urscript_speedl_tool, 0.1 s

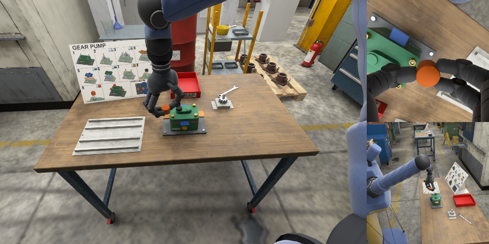R -71 442 508, 0 100 0, -84 0 -54, 23, tips 0 -26 158, 15 20 161, -15 20 161. Base. Head -12 45. Camera 588, 0 71 71, 100 0 0

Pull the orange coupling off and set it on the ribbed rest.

speedl(in_tool([0.037, 0.229, 0.139, -0.02, -0.03, -0.95]), a=5)
rq_move(242)
set_thumb([0.000, 0.015, -0.010])
set_index([0.000, -0.010, -0.010])
set_middle([0.000, -0.015, -0.010])
set_base([0.000, 0.000, 0.00])
set_head([0.00, 0.00])
